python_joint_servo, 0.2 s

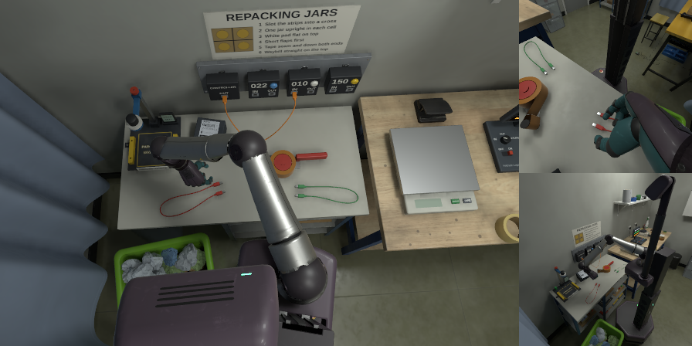R joints -33 75 43 67 132 -87 63, 390 361 154, 45 -25 -86, -83 -47 -30, 19, tips 15 23 124, 15 71 125, 6 44 74, -10 40 67, -21 39 60. Torso joints 866. Base. Camera 19 106 1353, 31 5 -95, 15 -99 0
arm.servo_j([-0.583, 1.310, 0.753, 1.163, 2.301, -1.516, 1.106])
arm.gripper.move(0.019)
arm.move_thumb(0.015, 0.023, 0.124)
arm.move_index(0.015, 0.071, 0.125)
arm.move_middle(0.006, 0.044, 0.074)
arm.move_ring(-0.010, 0.040, 0.067)
arm.move_little(-0.021, 0.039, 0.060)
torso.move(0.866)
base.move(0.000, 0.000, 0.000)

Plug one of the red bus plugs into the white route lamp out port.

arm.servo_j([-0.736, 1.532, 0.735, 0.872, 2.388, -1.704, 1.135])
arm.move_thumb(0.015, 0.022, 0.124)
arm.move_ring(-0.010, 0.040, 0.066)
arm.move_little(-0.022, 0.039, 0.060)
